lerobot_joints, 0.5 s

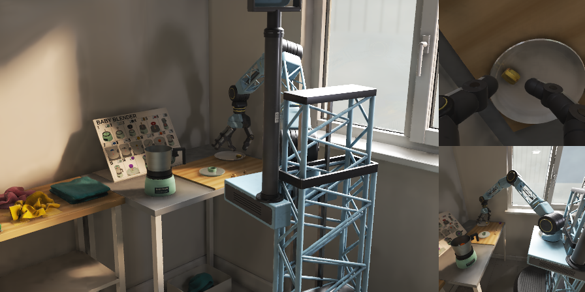R joints 33 50 26 79 -23 57 -77, 814 -247 72, -1 0 -100, 28 96 0, 33, tips 0 -29 176, 30 125 157, 0 27 178, -30 125 157. Torso joints 440. Base. Camera -1301 1128 776, 83 -49 -27, -51 -86 0
{"j1.pos": 33.4, "j2.pos": 50.1, "j3.pos": 25.7, "j4.pos": 78.6, "j5.pos": -23.4, "j6.pos": 57.0, "j7.pos": -76.7, "grip.pos": 22, "thumb_x.pos": 0.0, "thumb_y.pos": -29.4, "thumb_z.pos": 175.8, "index_x.pos": 30.3, "index_y.pos": 124.7, "index_z.pos": 156.9, "middle_x.pos": 0.0, "middle_y.pos": 26.7, "middle_z.pos": 178.0, "ring_x.pos": -30.3, "ring_y.pos": 124.9, "ring_z.pos": 156.7, "t1.pos": 440.1, "forward.pos": 0.0, "left.pos": 0.0, "turn_left.pos": 0.0}

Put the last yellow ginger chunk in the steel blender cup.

{"j1.pos": 33.5, "j2.pos": 50.6, "j3.pos": 25.4, "j4.pos": 78.3, "j5.pos": -23.8, "j6.pos": 56.4, "j7.pos": -76.6, "grip.pos": 21, "thumb_x.pos": 0.0, "thumb_y.pos": -29.0, "thumb_z.pos": 175.7, "index_x.pos": 30.3, "index_y.pos": 125.4, "index_z.pos": 156.5, "middle_x.pos": 0.0, "middle_y.pos": 26.6, "middle_z.pos": 178.1, "ring_x.pos": -30.3, "ring_y.pos": 125.1, "ring_z.pos": 156.8, "t1.pos": 441.1, "forward.pos": 0.0, "left.pos": 0.0, "turn_left.pos": 0.0}
